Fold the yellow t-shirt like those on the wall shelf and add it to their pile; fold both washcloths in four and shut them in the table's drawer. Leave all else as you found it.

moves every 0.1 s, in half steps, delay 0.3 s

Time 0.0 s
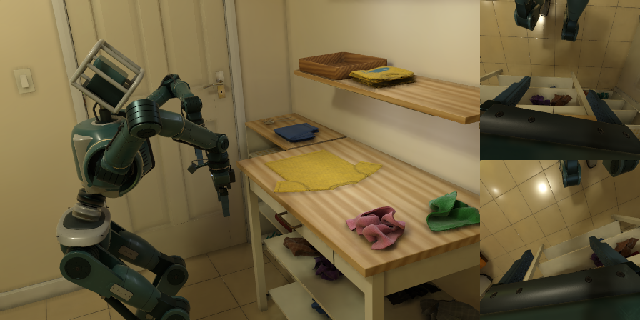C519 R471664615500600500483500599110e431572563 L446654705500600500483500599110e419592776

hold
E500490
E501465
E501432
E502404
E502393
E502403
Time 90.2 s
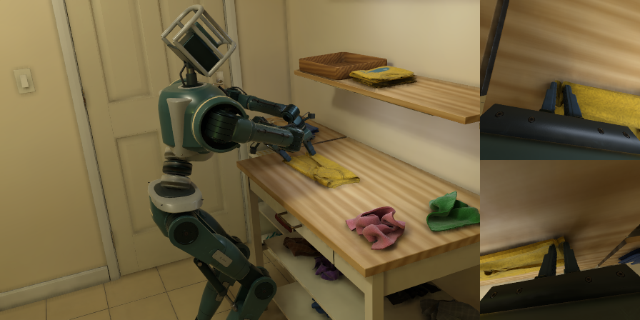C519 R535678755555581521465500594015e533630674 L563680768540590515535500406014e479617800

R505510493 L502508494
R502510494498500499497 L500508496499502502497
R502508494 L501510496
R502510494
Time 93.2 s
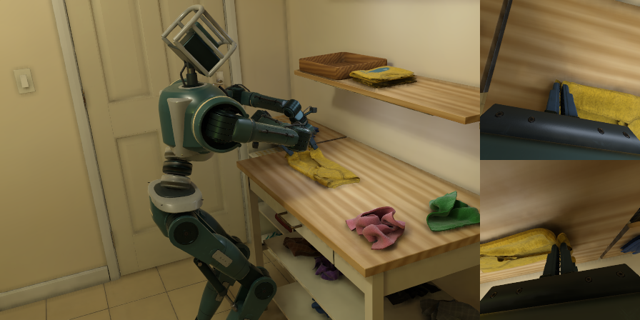C519 R538669749555580523466496594004e538628668 L566670761543588520535504406005e484614798

R512474473504502500500 L510472472505500498500
R512476473506502500500 L511474470505500498500
R512476473506500500500 L512476468507500498500
R512478468504500500500 L512480468507500498500
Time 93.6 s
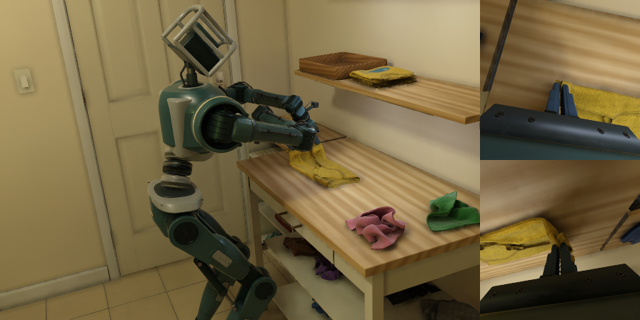C519 R541662744556578527466493594004e543626662 L568663755545586524535508407005e488611794

R511482470504500500500 L513484471505500498500
R510488474 L512486474504500500500
R507492481502500501500 L508490479
R504494489 L505494487503500499500
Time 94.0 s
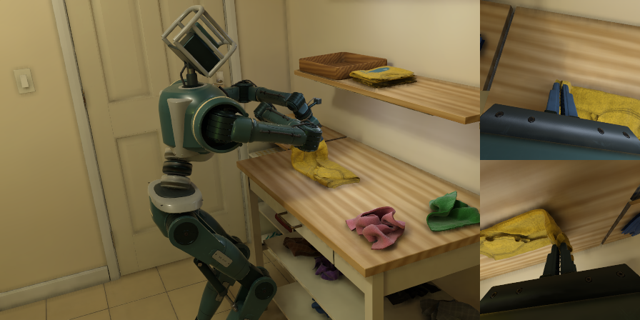C519 R543656737557577530466489593004e546624655 L570658748546584528535512407005e494609789

hold
hold
hold
hold
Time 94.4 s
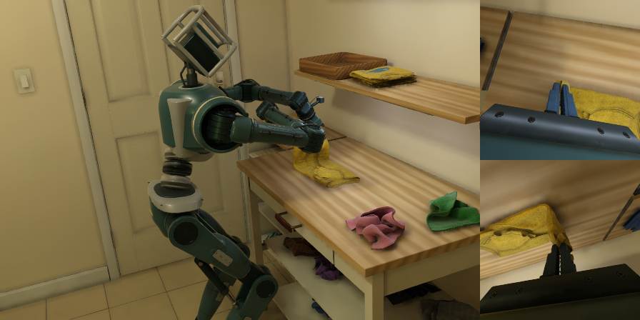C519 R545654733556576531466487593004e548624650 L572656743546584530535514407005e497607785

hold
B500496500
B499490500
B499482500
B499476500
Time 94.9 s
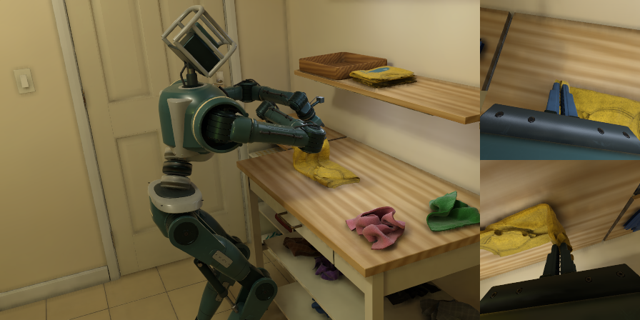C519 R545654733556577531466487593004e548624650 L572656743546583530535514407005e497607785

B500471500
B500468500
B499467500
B499468500
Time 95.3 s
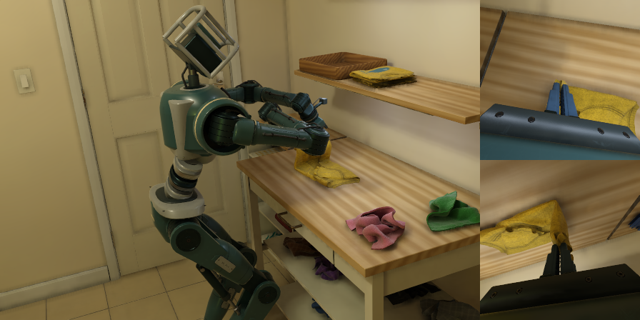C519 R547654725556577531466487593004e550624643 L574656735546583530535514407005e499607778

B499471501
B499475501
B499480500
R500500500 B500486500
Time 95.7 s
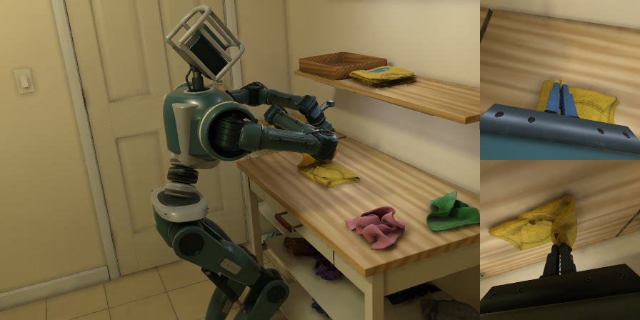C519 R552654711556576531466487593004e554624630 L579656722546583530535514407005e504607765

B500493500
hold
hold
hold
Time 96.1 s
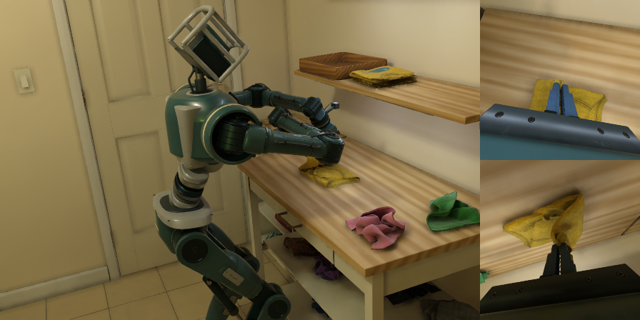C519 R555654703556576531466487593004e557624621 L582656714546583530535514407005e507607756

hold
hold
R501502496502500501500 L501502496502500501500
R505504491504500501500 L504502491504500501500
R508506484506500502500 L509506482506500502500
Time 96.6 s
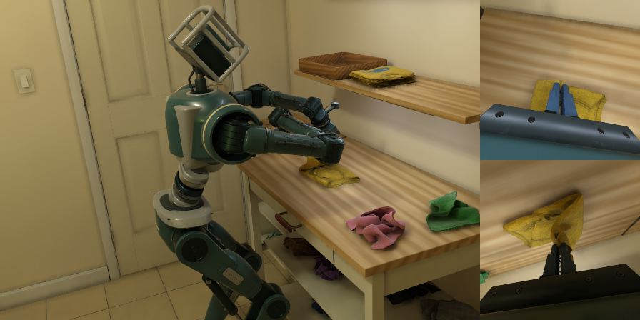C519 R555654704556577531466487593004e558624621 L582656715546583530535514407005e507607756

R513510477507500503500 L511510476507500503500
R514514475509500504500 L512514474509500504500
R514518475511500506500 L512516473509500504500
R512520474511500506500 L512518473509500505500
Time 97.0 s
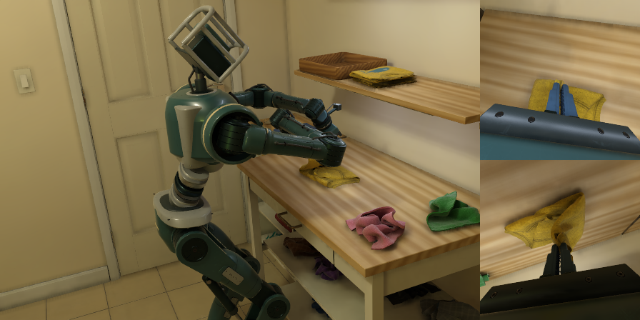C519 R556655701555576534466484593004e558625617 L583657712545583533535517408005e509607753

R512520474511500504500 L512518474509500505500
R512520474509500504500 L510520474507500503500
R511522476507500505500 L509522476507500503500
R511526476505500504500 L511524476507500505500
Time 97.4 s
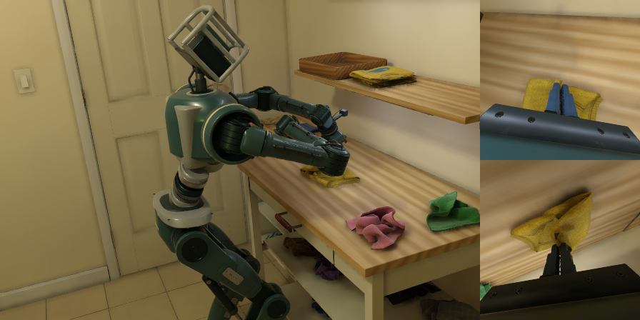C519 R559659696553575540467475591004e558628607 L586660706542582538534525409005e514608745

R509528476505498504500 L511528476504500506500
R508530478506498502500e494506459 L508530478505498504500
R507530481506500502500 L507528481505498504500
R506522485505500504500 L506522485503500503500
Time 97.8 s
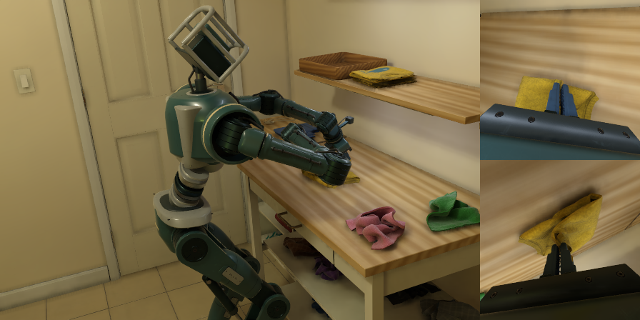C519 R561664690550575544467470590004e557632597 L588665700540581542533531411005e518611736

R505512491 L504514491
R501506496 L501506496
hold
hold
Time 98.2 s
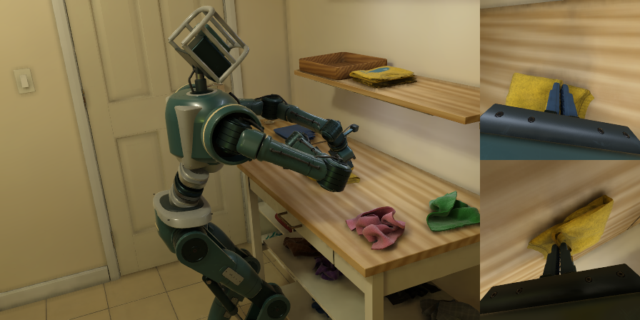C519 R563670686548574547468466588004e556633589 L589671697537581545533534412005e520614729

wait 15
L500500500502500501500
hold
hold
hold
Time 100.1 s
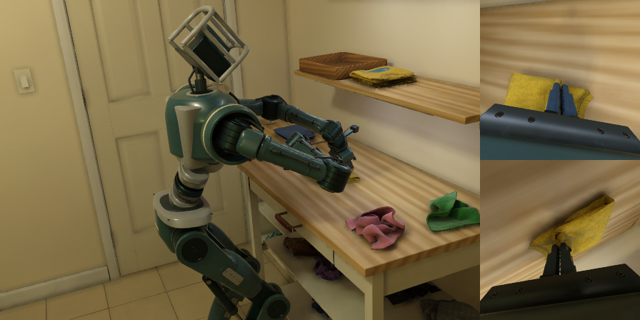C519 R563670686548574547468466588004e555634588 L589671696537581545533534412005e520614728

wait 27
R502502501 L501502498
R501504503 L502504494
R501506503 L500506494
R501504503 L500504496499500502500
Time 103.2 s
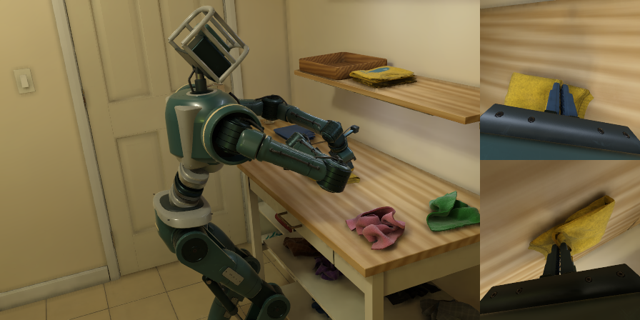C519 R563670686548574547468466588004e555634588 L589671696537581545532534412005e520614728

L501502496
hold
hold
R500500500
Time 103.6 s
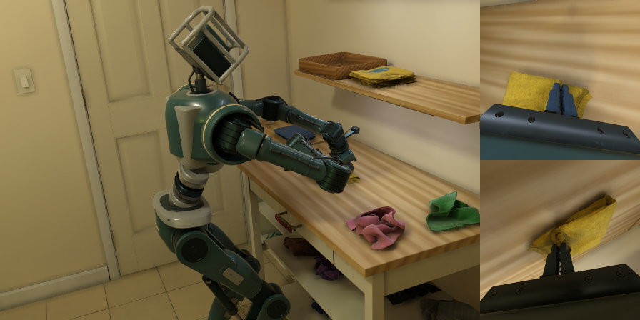C519 R563671687548574547468466588004e555634588 L589672695536582545532534412005e520615727

hold
R500502500500500500509 L500500500500500500508
R500500500
R500498500496500499510 L497498501498500499510
R500496500493500497508 L497496501494500498508
R499496502491500496508 L499494502491500495508
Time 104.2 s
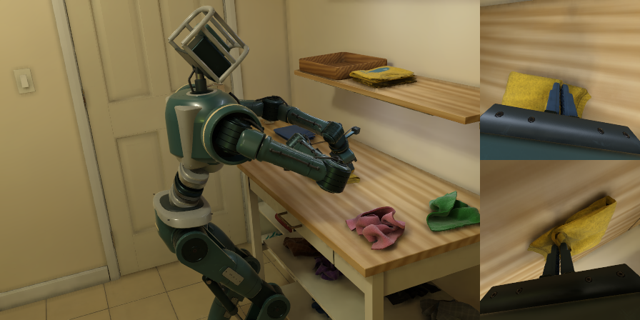C519 R563671687548574547468466588005e555634588 L590672695536582545532534412006e520615726

R499496502489500496500 L499496502489500494500
R499496502489500496515 L497498503487500495514
R499498504487500495500 L496500505485500494500
R497500507483500494506 L496500505483500494506
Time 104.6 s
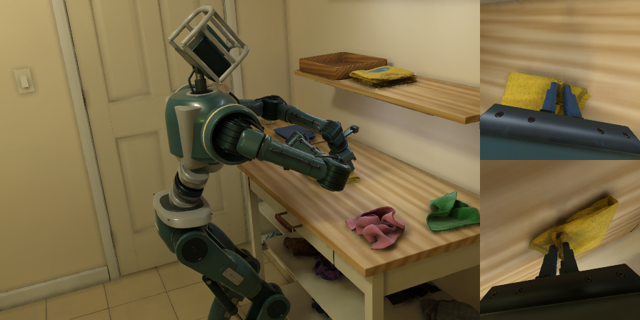C519 R563671687550575543467470590013e556633591 L589672695538582542533530411015e520614729

R497500507481502493500 L497500507481500493500
R499500508481502493500 L497502507481500493500
R500504504481500493500 L499504504483500494500
R499506502483500494500e504488529 L499508502483500494500
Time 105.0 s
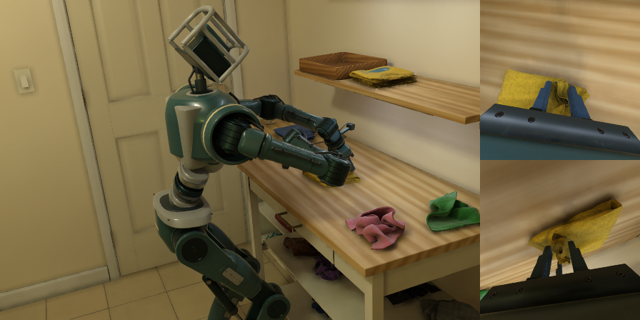C519 R563670688553577535466481592034e557632597 L589671696542585533534519408035e517615736

R500506500487500495500 L500508500486500497500
R500506500493500497500 L498506499492500499500
R500504500496500499500 L500504500496500499500
R500502500
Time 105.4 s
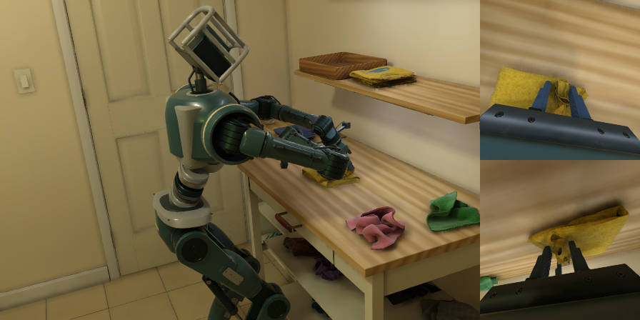C519 R563671689557579524466496594034e558630605 L588672697546586521535504406035e513618743

hold
hold
R501500498 L501500498
R501500496 L501500496
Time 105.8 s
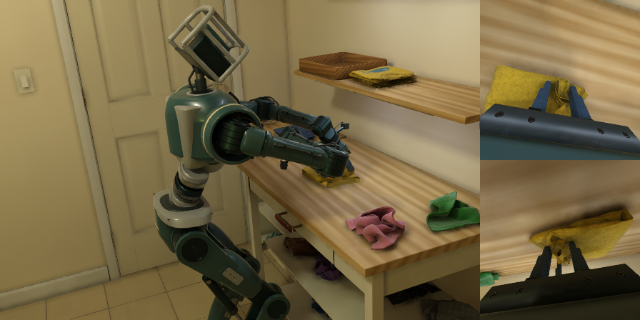C519 R563672689558579521466500594034e558630607 L588673697547587517535500406035e512619744

R502500494 L500500494
R504500491 L502500490
R505500487 L505500487
R506500483 L506500485
R507500481 L504500482
